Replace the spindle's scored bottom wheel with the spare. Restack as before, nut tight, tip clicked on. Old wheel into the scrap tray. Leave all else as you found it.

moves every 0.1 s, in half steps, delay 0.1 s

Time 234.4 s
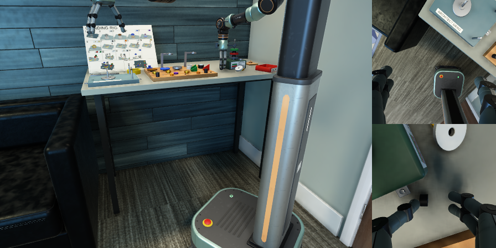C523 R556561621500600500495500400045t500468646i512531646m488531647e601478559 L422506502500600500563500578126t500575645i512426647m488426647e480474455

R502500507502504501500t500506500i500495500m500494500
R502504515502508501500t500502500i500500501m500499500
R501506519500510500500t500505499i500497500m500496499
R499508516500510500500t500503500i500497500m500496500
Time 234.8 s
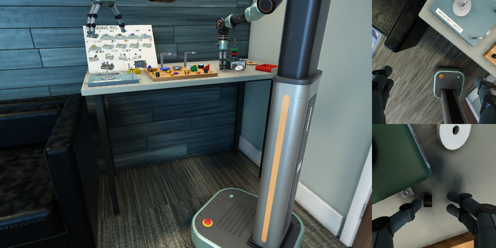C523 R556562623500600500491500400040t500472646i512529647m488528647e600478560 L422506502500600500563500578126t500575645i512426647m488426647e480474455

R499510510t500505500i500495500m500495500
R499512502t500504500i500495500m500495500
R501506498t500504500i500495500m500495500
Rt500501500i500499500m500499500
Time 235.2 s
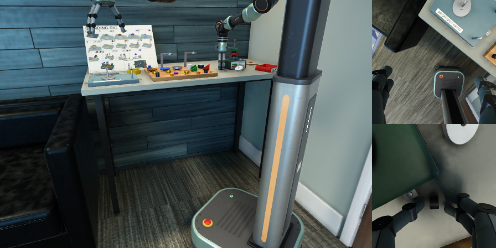C523 R556565625500600500487500401030t500477645i512524647m488523647e596477562 L422506502500600500563500578126t500575645i512426647m488426647e480474455

Rt500504499i500497499m500497499
Rt500505500i500495500m500495500
R501498498
Rt500504501
Rt500504500i500495500m500495500
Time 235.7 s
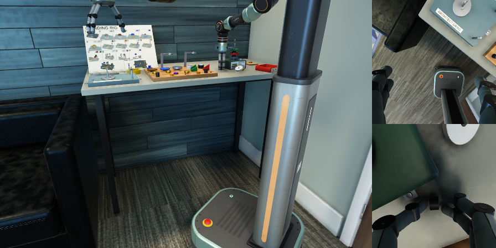C523 R556565625500600500487500401020t500482645i512519646m488518646e596477562 L422506502500600500563500578126t500575645i512426647m488426647e481474455

Rt500505500i500495500m500495500
Rt500505500i500495500m500495500
Rt500505500i500495500m500495500
Rt500501500i500499500m500499500
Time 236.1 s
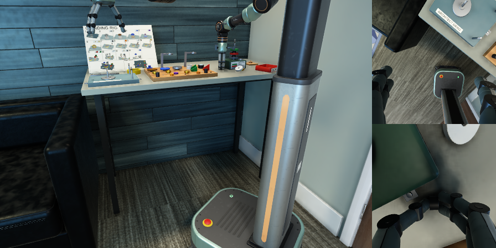C523 R556565625500600500488500401011t500486646i512514647m488514647e596477562 L422506502500600500563500578126t500575645i512426647m488426647e480474455

Rt500504498i500497499m500497498
Rt500507496i500495497m500494497
Rt500509496i500494497m500493497
hold
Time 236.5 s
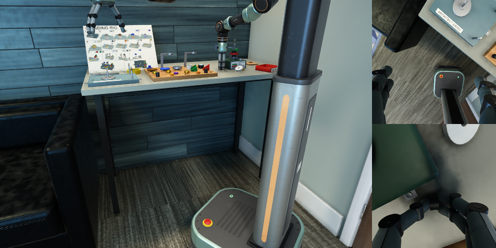C523 R556565625500600500488500401009t500487645i512513647m488513647e596477562 L422506502500600500563500578126t500575645i512426647m488426647e480474455

Rt500507498i500496499
Rt500505498i500497499m500494498
hold
R499496496i500496499
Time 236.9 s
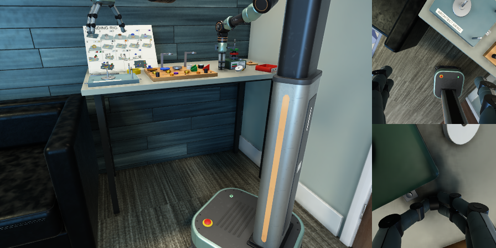C523 R556565625500600500488500401008t500488645i512513646m488513647e596477562 L422506502500600500563500578126t500575645i512426647m488426647e480474455

R494494484500490500500
R488494469500478500500
R486494462500470500500
R487494467500468500500
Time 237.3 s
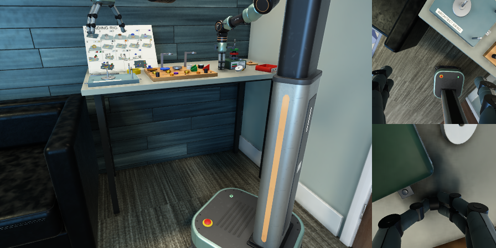C523 R554565622500600500495500400009t500487645i512513646m488513647e597478560 L422506502500600500563500578126t500575645i512426647m488426647e480474455

R490496476500466500500
R494498484500464500500
R495498488500464500500
R495498488500464500500
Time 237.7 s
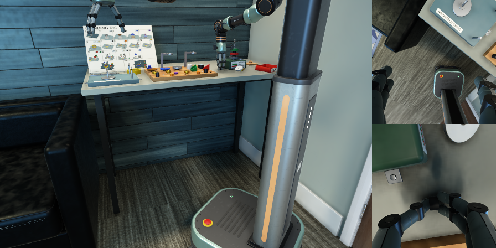C523 R552564617500600500520500402009t500487645i512513646m488513647e598480557 L422506502500600500563500578126t500575645i512426647m488426647e480474455

R496498486500464500500
R496498486500462500500
R496498486500464500500
R496498486500462500500
